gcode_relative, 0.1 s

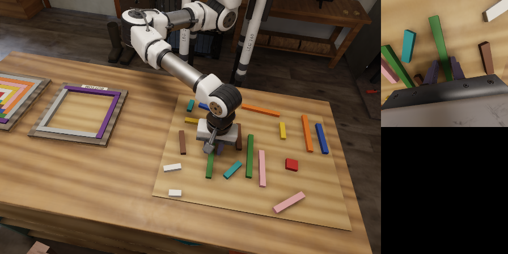R 730 52 31, 0 1 -100, 2 -100 -1, 31. Base. Camera 1125 13 641, -61 -6 -79, -17 98 6

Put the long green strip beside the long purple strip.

G91 G1 X0.0 Y0.0 Z0.0 A0.0 B0.0 C0.0 S8.6
